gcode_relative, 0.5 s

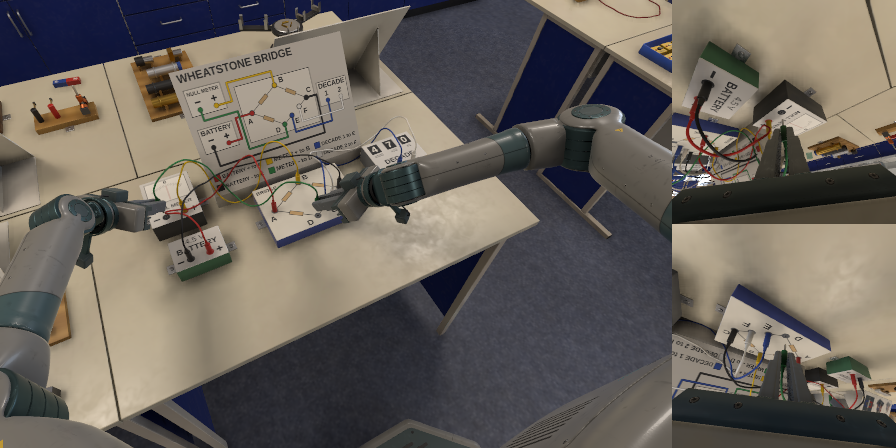R 706 -9 93, 61 35 -71, -50 87 0, 11. L 849 333 112, 54 -46 -70, 65 76 0, 11. Base. Camera 171 249 828, 51 -29 -81, -46 -89 3

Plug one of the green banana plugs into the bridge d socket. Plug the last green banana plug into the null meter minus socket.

T1 G91 G1 X0.1 Y-0.4 Z-1.5 A0.0 B0.0 C0.0 S0.0
T2 G91 G1 X-0.3 Y0.4 Z-1.0 A0.0 B0.0 C0.0 S0.0
